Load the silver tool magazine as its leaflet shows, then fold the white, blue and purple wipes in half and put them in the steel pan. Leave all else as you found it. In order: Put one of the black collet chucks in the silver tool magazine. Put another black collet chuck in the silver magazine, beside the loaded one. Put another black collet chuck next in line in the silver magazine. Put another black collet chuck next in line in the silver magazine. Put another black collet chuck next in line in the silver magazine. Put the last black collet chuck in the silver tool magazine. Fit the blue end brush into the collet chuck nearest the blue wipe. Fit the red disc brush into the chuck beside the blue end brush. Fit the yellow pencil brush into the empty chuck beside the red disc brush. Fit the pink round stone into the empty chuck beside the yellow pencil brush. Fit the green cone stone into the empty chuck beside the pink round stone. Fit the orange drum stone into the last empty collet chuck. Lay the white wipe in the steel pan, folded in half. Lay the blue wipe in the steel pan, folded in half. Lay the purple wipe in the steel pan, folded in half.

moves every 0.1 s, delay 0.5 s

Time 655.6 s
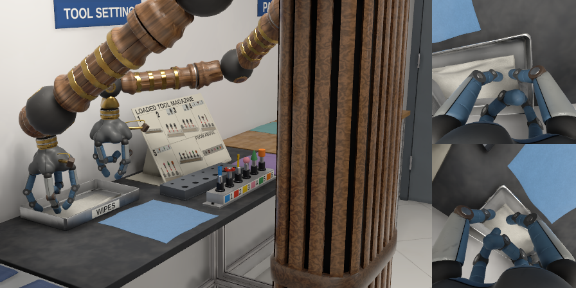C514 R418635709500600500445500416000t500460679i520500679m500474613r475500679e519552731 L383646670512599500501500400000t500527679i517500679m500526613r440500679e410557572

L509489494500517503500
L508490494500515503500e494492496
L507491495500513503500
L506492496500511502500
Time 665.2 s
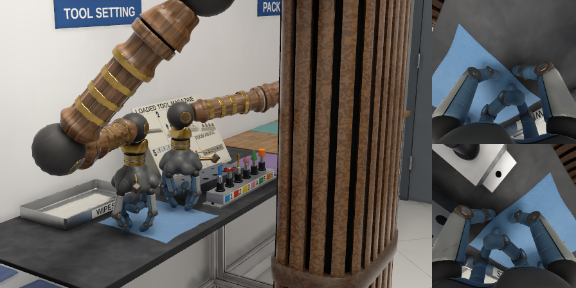C514 R473654690498600501442500418000t500460679i525500679m500474613r475500679e568566730 L443655648498600502442500418000t500539679i525500678m500526613r476500679e421574546

Lt500500499
Lt500499498
Lt500499499
Lt500501500
Lt500501501
Lt500501501
hold
L500501499
hold
Li500500501
Lt500499500
Lt500498500i501500502
Lt500499500i501499502
Lt500501500i502499502
L500501499
Li503499501
Li504499501
Li505499500
L501500499
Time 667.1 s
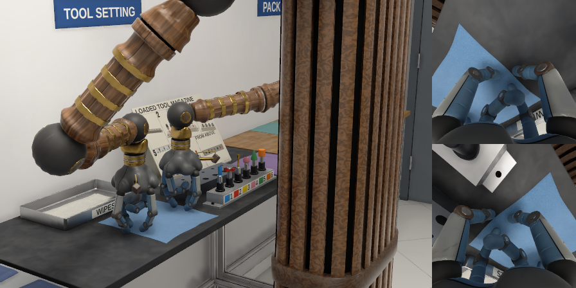C514 R473655690498600501442500418000t500460679i525500679m500474613r475500679e568566730 L443655648499600501442500418000t500539679i524500679m500526613r476500679e421573547

hold
Li501500501
Li499500500
hold
Li499500500
Li493500500
hold
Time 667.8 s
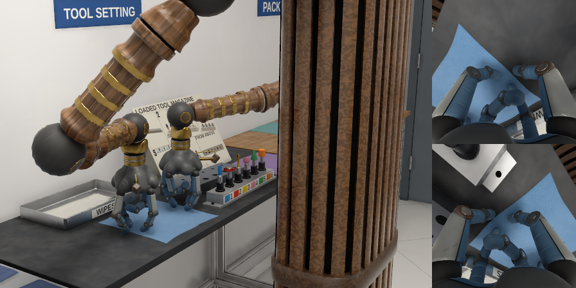C514 R473654690498600501442500418000t500460679i525500679m500474613r475500679e568566730 L443655648498600501442500418000t500540678i526500678m500526613r476500679e421574547

Li493500500
Li493500499
Li493500499
L499500499i493500499
Li493500499
Li493500499
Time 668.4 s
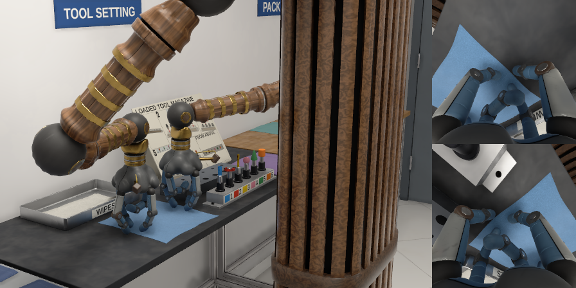C514 R473654690498600501442500418000t500460679i525500679m500474613r475500679e568566730 L443655648499600501442500418000t500540678i521500679m500526613r476500679e421574546

Li493500499
Li497500500
Li499500500
hold
